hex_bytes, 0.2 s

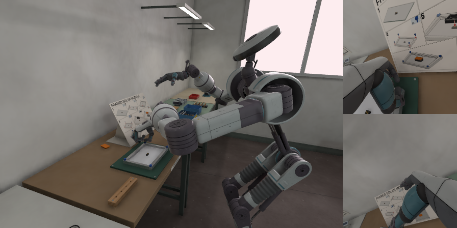R -41 218 1414, -50 43 -76, -81 9 58, 119, tips 21 -14 152, 30 130 154, 6 130 155. L -159 556 1122, 0 100 1, 98 -1 20, 7, tips 22 -40 128, 26 -80 136, 8 -54 93. Camera 1385, 1 30 95, 100 -4 0

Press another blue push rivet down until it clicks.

7FF7FE7FE8008008000008008008008008008008008008007F47F77A68047FB80BE6B80C814819800800800800800800
